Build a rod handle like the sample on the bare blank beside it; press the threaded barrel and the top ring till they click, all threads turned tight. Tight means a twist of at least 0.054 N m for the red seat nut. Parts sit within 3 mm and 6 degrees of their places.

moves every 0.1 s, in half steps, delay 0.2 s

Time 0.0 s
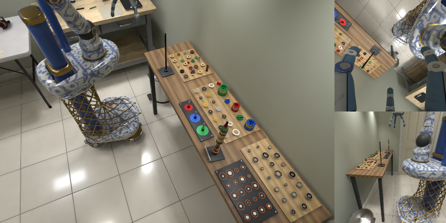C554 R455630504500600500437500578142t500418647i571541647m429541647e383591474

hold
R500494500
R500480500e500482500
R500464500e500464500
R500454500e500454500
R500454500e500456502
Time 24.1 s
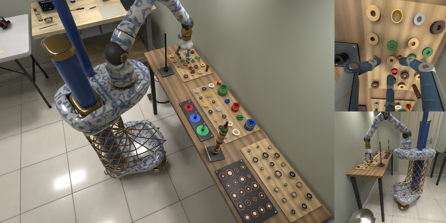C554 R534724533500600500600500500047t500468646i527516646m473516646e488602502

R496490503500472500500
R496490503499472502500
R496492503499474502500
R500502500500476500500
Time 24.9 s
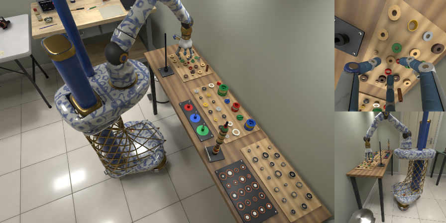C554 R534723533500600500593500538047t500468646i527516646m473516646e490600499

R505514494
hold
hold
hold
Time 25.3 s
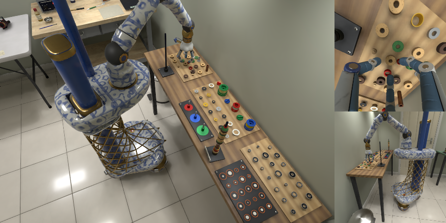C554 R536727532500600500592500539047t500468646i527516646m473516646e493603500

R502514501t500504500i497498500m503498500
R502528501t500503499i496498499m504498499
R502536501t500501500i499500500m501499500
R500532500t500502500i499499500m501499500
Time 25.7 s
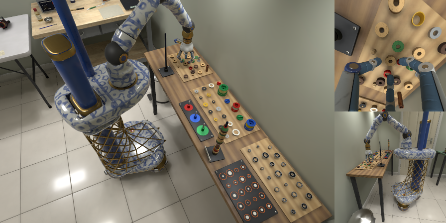C554 R536729532500600500592500539044t500470646i526515646m474515646e493604500

R501526498t500506498i494497498m506497498
R501518498t500501500i500500501m501500500
Rt500503499i495497499m505497499
Rt500497501i502501501m497501501
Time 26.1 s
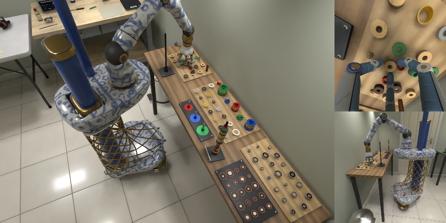C554 R536736532500600500592500539035t500474645i522513645m478513645e496609502

R500500500t500498501i502501501m497501501
Rt500498501
Rt500501501i499499501m501500501
Rt500507501i494497501m507497501
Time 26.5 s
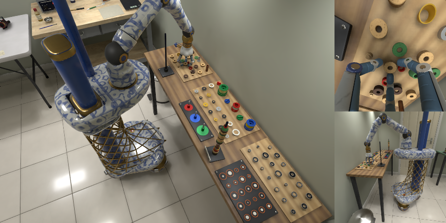C554 R536736532500600500592500539038t500472646i523513646m476513646e496610502

R500498500t500512500i491495500m510495500
Rt500513500i489494500m511494500
Rt500503499i497498499m502498499
R498502499t500505496i492495495m507495495
Rt500509494i487492492m512492492
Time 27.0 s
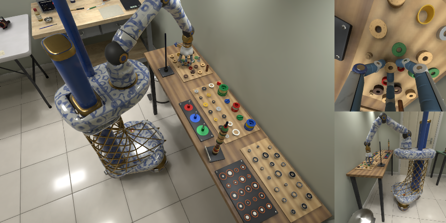C554 R536736532500600500592500539027t500480648i519511648m482511648e496609502

Rt500511494i485491492m514492492
Ri487492493
R500498500
R500486500
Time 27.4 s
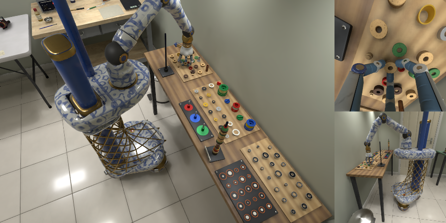C554 R536736532500600500592500539025t500479646i518511647m482510646e496609502

R500470500t500510496
R496454498
R494440499500504500500
R484424496500510500500
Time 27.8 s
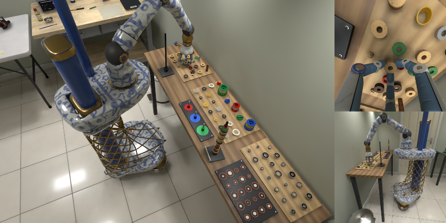C554 R536733532500600500592500539025t500480646i518511646m482510646e495607501

R475412491500516500500
R466404487500522500500
R460400486499528502500
R456400484499530502500
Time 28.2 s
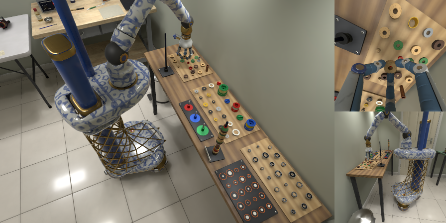C554 R533718531500600500595500533025t500479646i518510646m483510646e488596497

R456400484499532502500
R457398482499534502500
R457398482499534502500
R459400483497534501500
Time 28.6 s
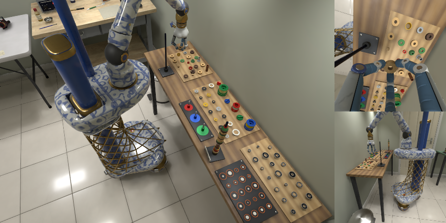C554 R524697528500600501599499512025t500479646i518510646m483510646e475582489

R459398483497534501500
R458398485499532502500
R456400484499530502500
R456406484497530501500
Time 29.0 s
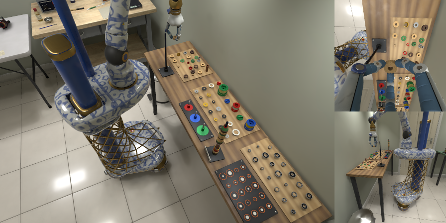C554 R516678524501600500599499490025t500479646i518510646m483510646e462572477

R456412484497528501500
R460430481499524502500
R466454478499520502500
R481488481
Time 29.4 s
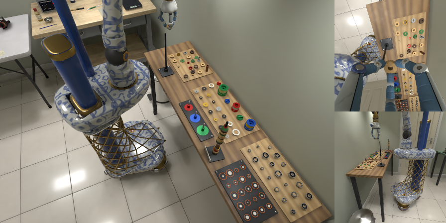C554 R506655521501600500594499466025t500479646i518510646m483510646e453567463

R494514486
R501520489
R502514492
hold
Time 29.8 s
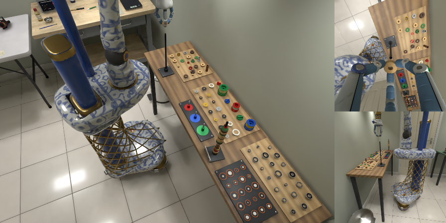C554 R501651517500600500591500458025t500479646i518510646m483510646e450566457

hold
hold
R502518501
R502534501i486493493m512492494
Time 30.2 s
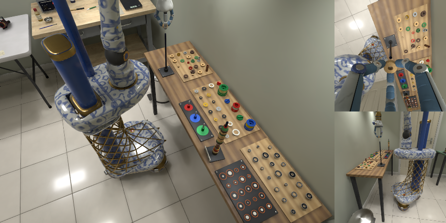C554 R501653516500600500591500458025t500479646i518510646m483510646e450566457

R502540501
R501536498
R501528498
R500518500
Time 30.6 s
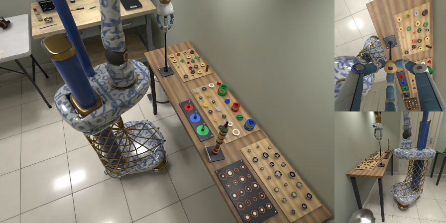C554 R502660516500600500591500458025t500479646i518511646m482510646e451567459

R500514500
R500512500
R500506500
hold
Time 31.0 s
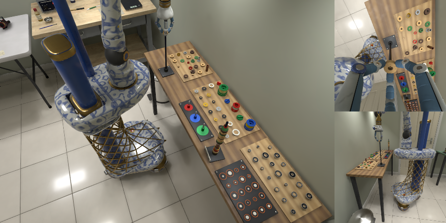C554 R502664516500600500591500458025t500479646i518511646m482510646e452567461

hold
R497512501499502497500
R495524502497502494500
R492528503494500490500i488492494m514494494
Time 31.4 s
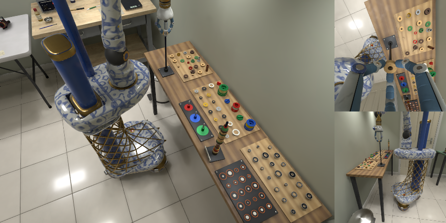C554 R502665516500600500591500458025t500479646i518511646m482510646e452567461

R492526503494500486500
R489526503491500482500
R489524503491500479500i487491493m513491493
R491526504491500479500
